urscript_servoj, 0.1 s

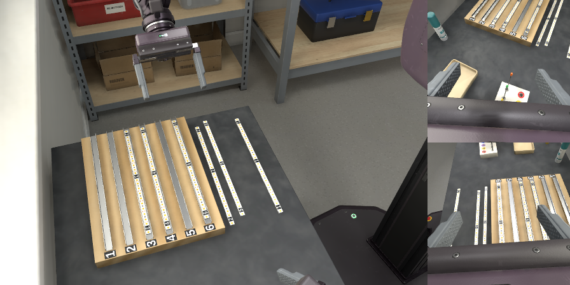R joints 91 75 -100 83 -56 52 -149, 517 -318 200, 14 81 -57, 98 -18 0, 110. L joints 85 54 -98 87 -35 32 -126, 591 132 172, 19 -78 -60, -98 -20 -5, 110. Torso joints 737. Camera 740 304 743, -30 -61 -74, -89 46 -1
servoj([1.5798, 1.3015, -1.7391, 1.4480, -0.9688, 0.9094, -2.5940]) # right
rq_move(0) # right
servoj([1.4830, 0.9455, -1.7158, 1.5106, -0.6036, 0.5580, -2.1945]) # left
rq_move(0) # left
set_torso([0.737])

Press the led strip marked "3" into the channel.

halt
